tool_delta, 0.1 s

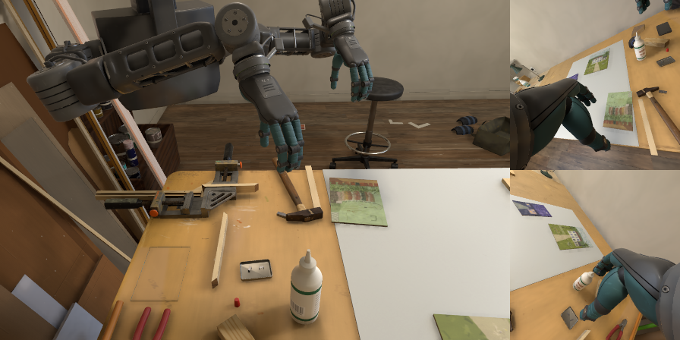R 31 325 533, -1 100 -2, 51 -1 -86, 80, tips 15 -1 124, 21 93 125, 4 95 125, -12 95 122. L 228 345 868, -2 100 1, -43 -1 90, 80, tips 15 1 124, 21 -93 125, 4 -95 125, -13 -95 122. Camera 1520, -2 56 82, 100 4 0

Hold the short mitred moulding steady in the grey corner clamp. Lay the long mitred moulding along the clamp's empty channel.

R485488522498496486480t500512500i500488500m500488500r500488500 L537505516497504506479t500488500i500512500m500512500r500512500
